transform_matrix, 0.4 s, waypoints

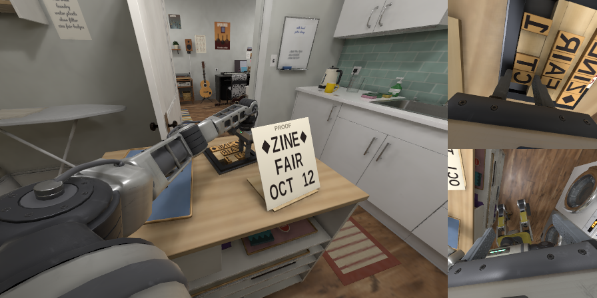R 300 -163 430, 0 0 -100, 0 -100 0, 110. L 577 404 41, 0 -1 -100, 30 95 -1, 39. Base. Head 45 32. Camera 103 64 414, 60 60 -52, 71 -71 0
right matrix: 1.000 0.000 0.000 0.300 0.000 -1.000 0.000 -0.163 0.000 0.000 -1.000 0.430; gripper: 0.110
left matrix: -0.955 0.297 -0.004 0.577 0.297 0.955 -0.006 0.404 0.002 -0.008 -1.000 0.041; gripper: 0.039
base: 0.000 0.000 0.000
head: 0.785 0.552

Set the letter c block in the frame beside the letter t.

left matrix: -0.955 0.296 -0.006 0.577 0.296 0.955 -0.007 0.404 0.003 -0.008 -1.000 0.039; gripper: 0.049
head: 0.784 0.552
